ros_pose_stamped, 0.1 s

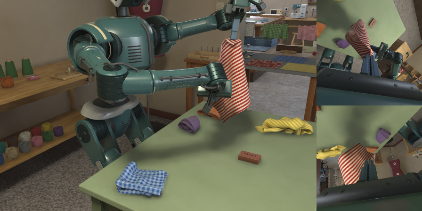R 441 -12 1000, -30 73 -61, -92 -39 0, 2. L 459 93 1203, 4 -42 -91, 43 -81 39, 2. Base. Camera 849 -977 1362, -52 78 -35, 83 55 -2
right_pose: {position: {x: 0.4415, y: -0.0120, z: 1.0001}, orientation: {x: -0.748, y: 0.497, z: 0.366, w: 0.244}}
right_gripper: {position: 0.0019}
left_pose: {position: {x: 0.4594, y: 0.0934, z: 1.2027}, orientation: {x: 0.952, y: 0.219, z: -0.025, w: 0.213}}
left_gripper: {position: 0.0023}
base: {forward: 0.0000, left: 0.0000, turn_left: 0.000}

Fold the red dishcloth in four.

right_pose: {position: {x: 0.4407, y: -0.0294, z: 1.0130}, orientation: {x: -0.753, y: 0.528, z: 0.319, w: 0.228}}
right_gripper: {position: 0.0000}
left_pose: {position: {x: 0.4564, y: 0.1005, z: 1.2036}, orientation: {x: 0.936, y: 0.273, z: -0.037, w: 0.217}}
left_gripper: {position: 0.0041}
base: {forward: 0.0000, left: -0.0002, turn_left: 0.000}
